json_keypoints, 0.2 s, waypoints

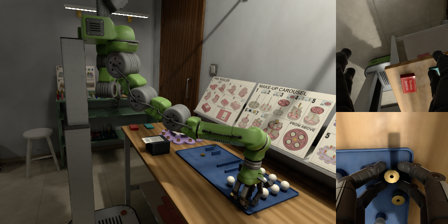R 446 -628 21, -1 0 -100, -100 -3 1, 18, tips 19 -17 147, 18 17 146, -18 17 146, -18 -17 146. L 270 563 151, 0 0 -100, 95 -31 0, 126, tips 18 74 147, 18 -74 147, -18 -74 147, -18 74 147. Base. Camera -130 -1120 539, 41 88 -25, 91 -42 4
{"right": {"points": [446.1, -628.6, 141.0, 464.3, -627.8, 20.9, 426.7, -628.8, 21.1], "thumb": [18.7, -16.9, 146.8], "index": [18.4, 16.8, 146.3], "middle": [-18.4, 17.0, 146.3], "ring": [-18.4, -16.5, 146.2]}, "left": {"points": [269.8, 562.1, 271.4, 339.0, 539.8, 151.2, 200.1, 585.2, 151.6], "thumb": [18.4, 74.0, 146.6], "index": [18.4, -74.1, 146.5], "middle": [-18.4, -74.1, 146.5], "ring": [-18.4, 74.1, 146.5]}, "base": [0.0, 0.0, 0.000]}

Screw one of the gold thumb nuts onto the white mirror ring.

{"right": {"points": [446.2, -628.7, 138.9, 464.9, -628.2, 18.8, 426.8, -629.2, 18.9], "thumb": [18.6, -17.1, 147.1], "index": [18.4, 17.1, 146.4], "middle": [-18.4, 17.3, 146.4], "ring": [-18.4, -16.8, 146.3]}, "left": {"points": [269.7, 562.0, 271.5, 338.9, 539.8, 151.3, 200.0, 585.2, 151.7]}}
